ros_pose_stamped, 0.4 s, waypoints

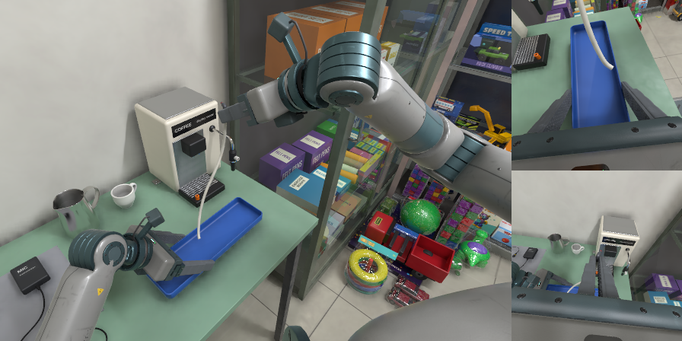R 569 196 381, 60 58 -54, 70 -72 0, 6. L 517 288 36, 50 -50 -71, -71 -70 -2, 100. Camera 62 185 648, 78 -7 -62, -6 -100 3
right_pose: {position: {x: 0.5694, y: 0.1962, z: 0.3813}, orientation: {x: -0.814, y: -0.330, z: -0.442, w: 0.179}}
right_gripper: {position: 0.0061}
left_pose: {position: {x: 0.5175, y: 0.2883, z: 0.0358}, orientation: {x: 0.851, y: -0.360, z: 0.355, w: 0.141}}
left_gripper: {position: 0.0995}

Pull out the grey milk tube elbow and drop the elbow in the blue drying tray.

right_pose: {position: {x: 0.5695, y: 0.1962, z: 0.3814}, orientation: {x: -0.814, y: -0.330, z: -0.442, w: 0.179}}
right_gripper: {position: 0.0000}
left_pose: {position: {x: 0.5177, y: 0.2878, z: 0.0244}, orientation: {x: 0.854, y: -0.356, z: 0.347, w: 0.150}}
left_gripper: {position: 0.1163}
